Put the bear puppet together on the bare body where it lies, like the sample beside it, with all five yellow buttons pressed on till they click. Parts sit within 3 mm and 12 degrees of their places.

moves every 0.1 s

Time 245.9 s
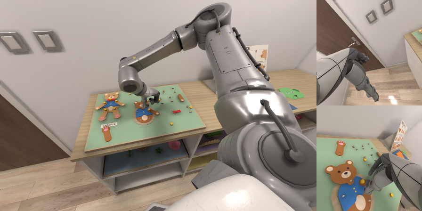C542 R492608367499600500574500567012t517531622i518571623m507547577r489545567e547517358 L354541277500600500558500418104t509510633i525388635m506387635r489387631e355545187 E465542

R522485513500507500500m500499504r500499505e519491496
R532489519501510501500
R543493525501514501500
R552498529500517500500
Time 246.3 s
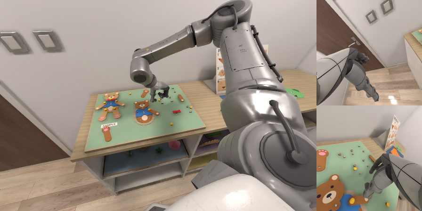C542 R506604376498600501584501554019t516526622i517576624m507547580r489543571e559514356 L354541277500600500558500418104t509510633i525388635m506387635r489387631e355546187 E465542

R556500532499518499500
R556500532499518499500
R553500531500517499500e529505493
R547502527500515499500e522504494
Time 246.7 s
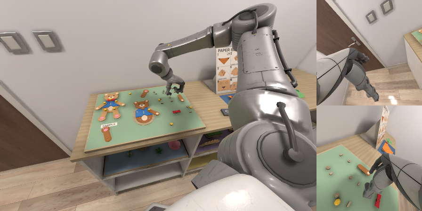C542 R529604389499600499595501531019t516526622i517576624m507547580r489543571e575517352 L354541277500600500558500418104t509510633i525388635m506387635r489387631e354546187 E465542

R538505522501512499500e515505496
R529508516501508499500e508506499
R519509510501505500500
R510508505
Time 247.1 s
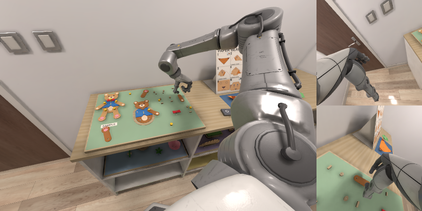C542 R539608396499600500598501521019t516526622i517576624m507547580r489543571e580519351 L354541277500600500558500418104t509510633i525388635m506387635r489387631e354546187 E465542

hold
hold
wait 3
R500499499
R499499498
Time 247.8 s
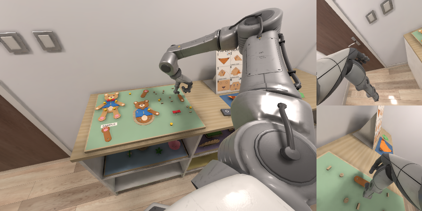C542 R540609396499600500598501521019t516526622i517576624m507547580r489543571e581519351 L354541277500600500558500418104t509510633i525388635m506387635r489387631e354546187 E465542

hold
hold
hold
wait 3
R501506499t500501500i500499500
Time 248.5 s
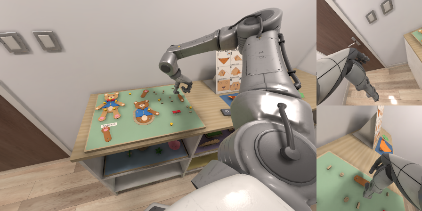C542 R539609396499600500598501521019t516526622i517576624m507547580r489543571e580519351 L354541277500600500558500418104t509510633i525388635m506387635r489387631e354546187 E465542

R501513499500500499500t500504500i500496499m500500499r500500498
R501516499t500501500i500499500m500501500r500501500
R500514499t500502500i500498500r500501500
R500513499t500499500i500501500m500500501r500500501
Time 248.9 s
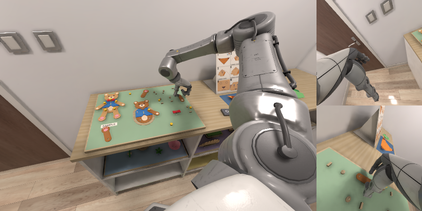C542 R539614395500600500598500521016t516528622i517574623m507547579r489544571e579522353 L354542277500600500558500418104t509510633i525388635m506387635r489387631e355546187 E465542

R501511499
R501507499
hold
R500499499
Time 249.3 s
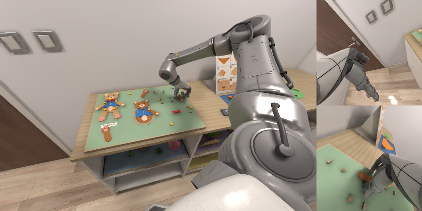C542 R539618395500600500598500521017t516527622i518574623m507547580r489544571e578524353 L354541277500600500558500418104t509510633i525388635m506387635r489387631e354546187 E465542

Rt500501500i500499500
Rt501505500i501496500
hold
Rt501505500i500496500
Rt501504500i500496500
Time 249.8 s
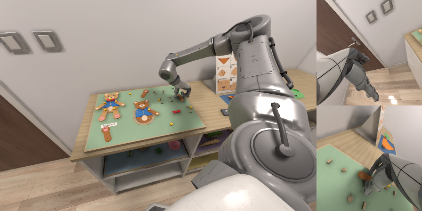C542 R539618395500600500598500521009t517533622i518570623m507547580r489544571e578523353 L354541277500600500558500418104t509510633i525388635m506387635r489387631e354546187 E465542

Rt501504500i500496500
Rt501504500i501496500
Rt500501500i500499500
Rt500504498i500496498m500500498r500500498
Rt500505498m500500496r500500497
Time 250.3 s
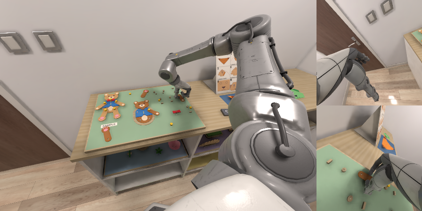C542 R539618395500600500598500521007t517534622i518568624m507547580r489544571e578523353 L354541277500600500558500418104t509510633i525388635m506387635r489387631e355546187 E465542

Rt501506498i501495498r500500497
Rm500500497r500500497
Rm500500497r500500497
Rm500500497r500500497
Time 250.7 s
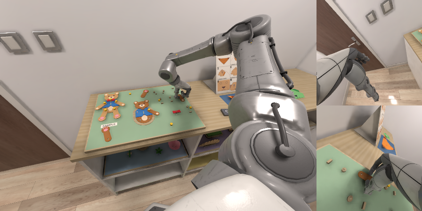C542 R539618395500600500598500521007t517534622i518568623m507547575r489544567e578523353 L354542277500600500558500418104t509510633i525388635m506387635r489387631e354546187 E465542

Rm500500497r500501497
Rm500500497r500501497
R500496499
R500491499m500501498r500501498
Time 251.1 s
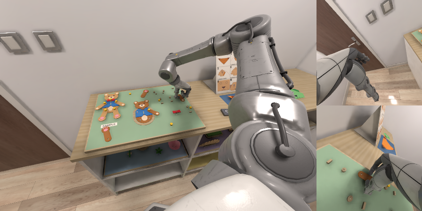C542 R539617395500600500598500521007t517534622i518568623m507547571r489545563e578523353 L354542277500600500558500418104t509510633i525388635m506387635r489387631e354546187 E465542

R500486499
R499482498
R492477495500503500500
R482475490500507500500
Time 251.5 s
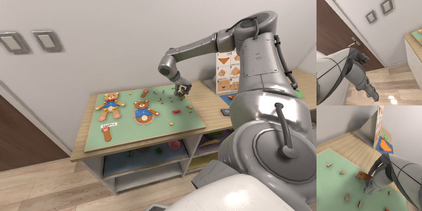C542 R538610395500600500598500519008t517534622i518568624m507548570r489546562e579521352 L354541277500600500558500418104t509510633i525388635m506387635r489387631e354546187 E465542

R468479482499512500500
R456485475499516500500e462496511
R447493471500518500500
R443497469500520500500
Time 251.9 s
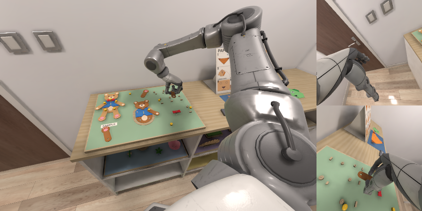C542 R521604386500600500600500499008t517534622i518568624m507548570r489546562e566519356 L354541277500600500558500418104t509510633i525388635m506387635r489387631e354546187 E465542

R441499467499521500500
R441500467499521500500
R442501467499521501500e450510506
R443500468499521501500
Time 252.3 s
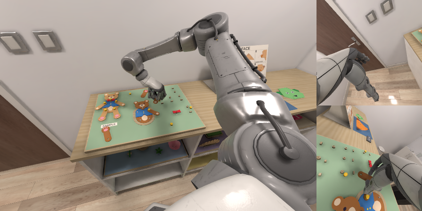C542 R497604372501600500595499469008t517534622i518568624m507548570r489546562e546523359 L354542277500600500558500418104t509510633i525388635m506387635r489387631e355546187 E465542

R445500469500520501500
R448502471500519501500
R458508476500515501500
R469514482499510501500
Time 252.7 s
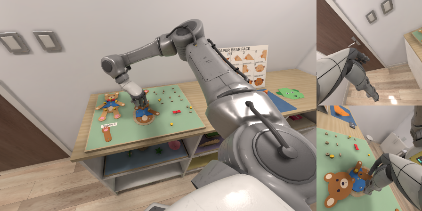C542 R476605361501600500584499445008t517534622i518568624m507548570r489546562e529528359 L354542277500600500558500418104t509510633i525388635m506387635r489387631e355546187 E465542

R481517488499506501500
R490514493
R496508497
hold
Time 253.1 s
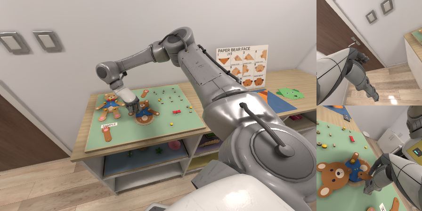C542 R470611357501600499581499441008t517534622i518568624m507548570r489546562e524532359 L354542276500600500558500418104t509510633i525388635m506387635r489387631e355546187 E465542

hold
hold
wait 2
R503499500
hold
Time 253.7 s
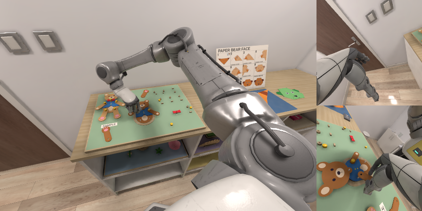C542 R470611357500600499581499441008t517534622i518568624m507548570r489546562e524532359 L354542276500600500558500418104t509510633i525388635m506387635r489387631e355546187 E465542

hold
R501500500
hold
hold
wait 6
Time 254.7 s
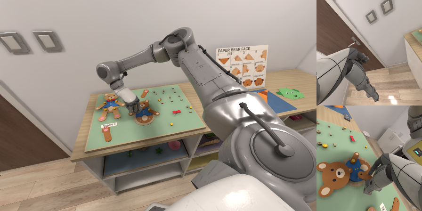C542 R470611358500600499581499441008t517534622i518568624m507548570r489546562e524532359 L354542276500600500558500418104t509510633i525388635m506387635r489387631e355546187 E465542

R500504498502502498500
R498509497504504497500
R498512498503504497500
R499511499502503497500
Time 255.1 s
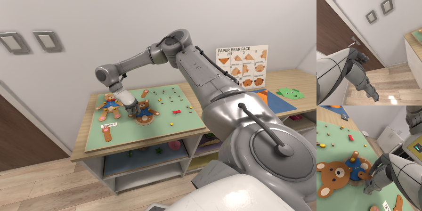C542 R469614357504600503578499438008t517534622i518568624m507548570r489546562e522534359 L354542277500600500558500418104t509510633i525388635m506387635r489387631e355546187 E465542

R501510499
R501508499
R501505499
hold
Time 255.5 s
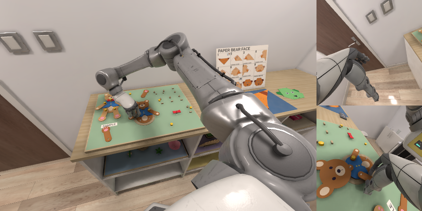C542 R469618357506600504577498437008t517534622i518568624m507548570r489546562e520536359 L354542276500600500558500418104t509510633i525388635m506387635r489387631e355546187 E465542

hold
hold
Rt500503499i500497499
R502499500t500501500i500499500
Rt500499500i500501500
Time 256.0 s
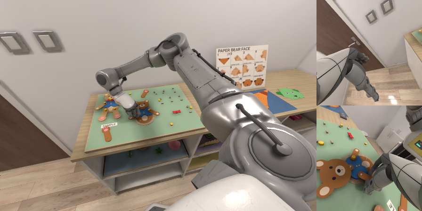C542 R469618357505600504577498437008t517534622i518568624m507548570r489546562e520536359 L354542276500600500558500418104t509510633i525388635m506387635r489387631e355546187 E465542

hold
Rt500498500i500502500
Rt499496500i499503500m500499505r500499504
Rm500500506r500499506
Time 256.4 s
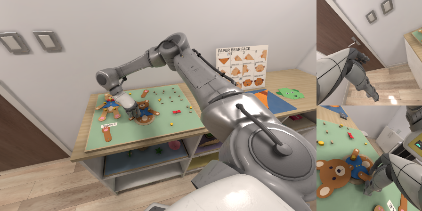C542 R469618357505600504577498437012t516531622i518571624m507547573r489545564e520536359 L354542276500600500558500418104t509510633i525388635m506387635r489387631e355546187 E465542

Rm500500507r500498507
Rm500500505r500499505
hold
Rm500500502r500500502
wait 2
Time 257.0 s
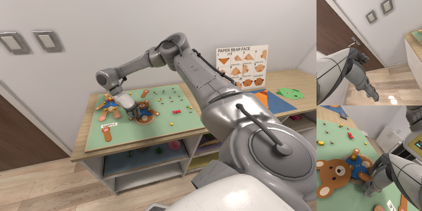C542 R469618357505600504577498437014t516530622i518572624m507547580r489543571e520536359 L354542276500600500558500418104t509510633i525388635m506387635r489387631e355546187 E465542

R501492500e498493498
R502485500t500498500i500502500e500490498
R506478500500498500500t499495500i499505500
R513476500500495500500t499492500i499508500
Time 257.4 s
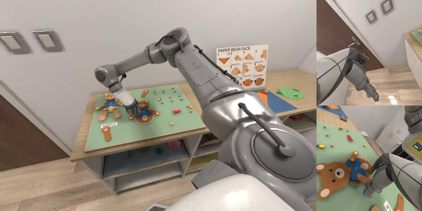C542 R470612357505600504578498438017t516528622i517574624m507547580r489543571e522532358 L354541276500600500558500418104t509510633i525388635m506387635r489387631e355545187 E465542

R526476502500490500500t498490501i499510501
R540478504499484500500t498492502i499507502
R553486505498478501500
R562494506498473501500
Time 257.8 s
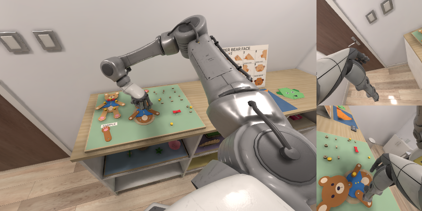C542 R484604359503600504590499456032t514517624i516584626m507547580r489543571e535523359 L354541276500600500558500418104t509510633i525388635m506387635r489387631e355545187 E465542

R566499507497472500500e553486498
R566500507497472500500e554487494
R563500506498473500500e555489491
R559501505499475500500
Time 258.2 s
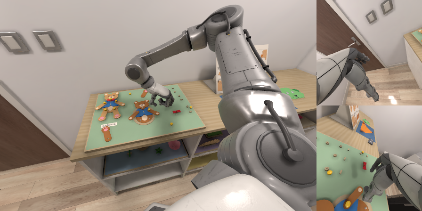C542 R510604362500600501600500495033t514517624i516584626m507547580r489543571e559518357 L354541277500600500558500418104t509510633i525388635m506387635r489387631e355546187 E465542

R550504505499480500500
R539508504499485500500
R526510503499491499500
R516509501500495499500
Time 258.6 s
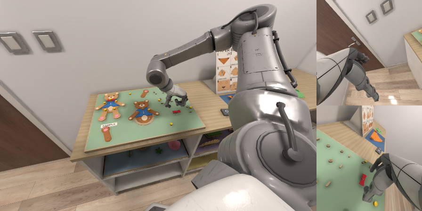C542 R526606363499600500599501517033t514517624i516584626m507547580r489543571e575518352 L354541277500600500558500418104t509510633i525388635m506387635r489387631e354546187 E465542

R508505500
hold
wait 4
R500500499
hold
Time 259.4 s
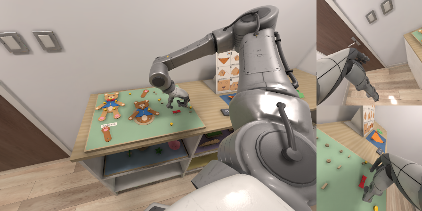C542 R529609364500600500598500519033t514517624i516584626m507547580r489543571e577518352 L354541277500600500558500418104t509510633i525388635m506387635r489387631e354546187 E465542

R500499499
R500499499
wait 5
R502506500t500501500
R502512500t500504499i501496499m500500499r500500498
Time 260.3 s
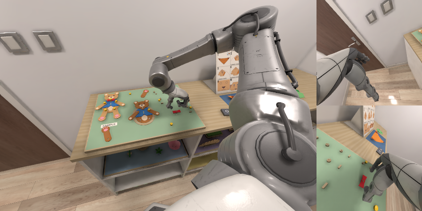C542 R529609364500600500598500519032t514517624i516584626m507547580r489543571e577519352 L354541277500600500558500418104t509510633i525388635m506387635r489387631e355546187 E465542

R502515500t500501499i500499499m500500501r501500500
R501514500t500501500i500499500m499500500r500500501
R501513500t500503500i501497500m500500498r500500498
R501511499t500504500m500500496
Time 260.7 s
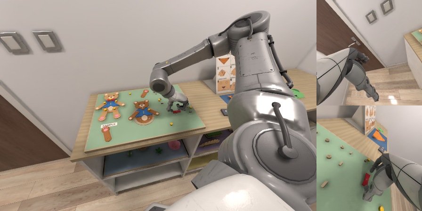C542 R529616364500600500598500519028t514520624i517581625m506547579r489543571e575521354 L354541277500600500558500418104t509510633i525388635m506387635r489387631e355546187 E465542

R501507499t500503499i500497499r500500497
Rt500497499i499503499m500500503r500500502
Ri499504499
Rt500498499i501496499
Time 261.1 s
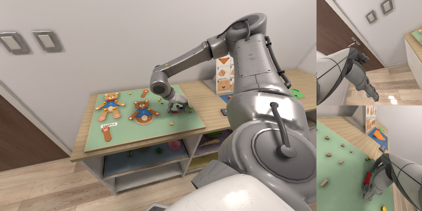C542 R529618364500600500598500519028t515520623i516582624m507547580r489543570e574522354 L354541277500600500558500418104t509510633i525388635m506387635r489387631e355546187 E465542

Rt501503499i501496499
Rt501504500i501496500
Rt501505500i500496500
Rt501504500i500495500
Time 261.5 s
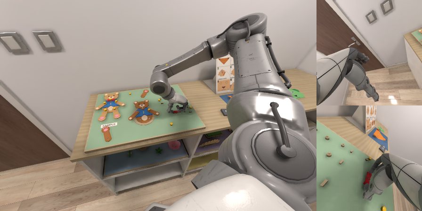C542 R529618364500600500598500519023t515523622i517577624m507547581r489543571e575522354 L354541277500600500558500418104t509510633i525388635m506387635r489387631e355546187 E465542

Rt500499500i500499500
Rt500503499i500497499m500500498r500500499
Rt500505499i501496498m500500496r500500497
Rt500505499
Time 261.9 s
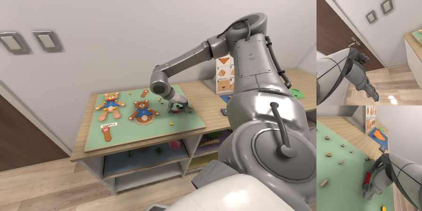C542 R529618364500600500598500519022t515523622i517576623m507547578r489544570e575522354 L354541277500600500558500418104t509510633i525388635m506387635r489387631e355546187 E465542

Rt500506499i501495499m500500497r500500497
Rt500506499m500500497r500500497
Rt500505499m500500497r500500497
Rt500505499m500500497r500500497
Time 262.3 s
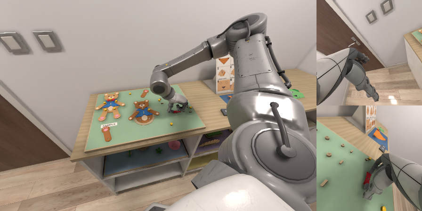C542 R529617364500600500598500519022t515523622i518576624m507547574r489544566e575522354 L354541277500600500558500418104t509510633i525388635m506387635r489387631e355546187 E465542

Rt500505499m500500497r500501497
R501496500
R500492500t500505499m500501497r500501499
R500486499t500505499r500501499e499491497
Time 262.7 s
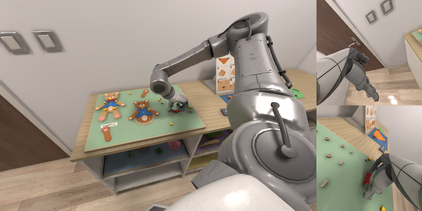C542 R529617364500600500598500519022t515523622i518576624m507547571r489545563e575522354 L354541277500600500558500418104t509510633i525388635m506387635r489387631e355546187 E465542

R499482499e499490497
R492478500
R482477502
R466481504
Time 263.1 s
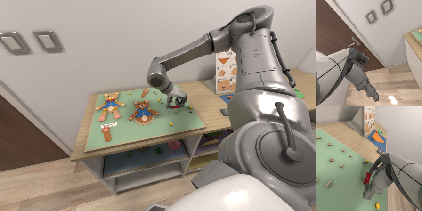C542 R525608365500600500598500519022t515523622i518576624m507548569r489545562e573518353 L354542277500600500558500418104t509510633i525388635m506387635r489387631e354546187 E465542

R452486506
R442492507
R439497507
R440500507500499500500e439505506
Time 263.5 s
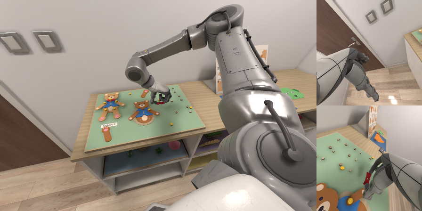C542 R506604367500600500598500519022t515523622i518576624m507548569r489545562e553518358 L354542277500600500558500418104t509510633i525388635m506387635r489387631e355546187 E465542

R444503507
R455508505
R467515504
R481517503
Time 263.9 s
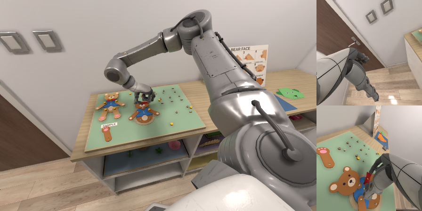C542 R483607370501600499598499520022t515523622i518576624m507548569r489545562e533522358 L354542277500600500558500418104t509510633i525388635m506387635r489387631e355545187 E465542

R490514502
R497507500
hold
hold
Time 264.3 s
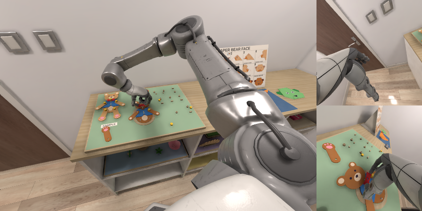C542 R480611370500600500598500520022t515523622i518576624m507548569r489545562e530524358 L354541276500600500558500418104t509510633i525388635m506387635r489387631e355545187 E465542

hold
hold
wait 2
R502499500
hold
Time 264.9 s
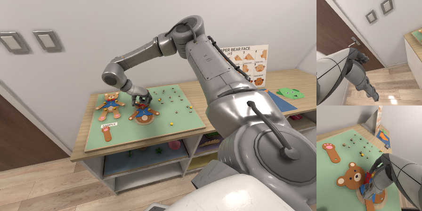C542 R480611370500600500598500520022t515523622i518576624m507548569r489545562e530524359 L354541277500600500558500418104t509510633i525388635m506387635r489387631e355545187 E465542

hold
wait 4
R502503499503501500500
R502507498505502500500
R502509498504502500500
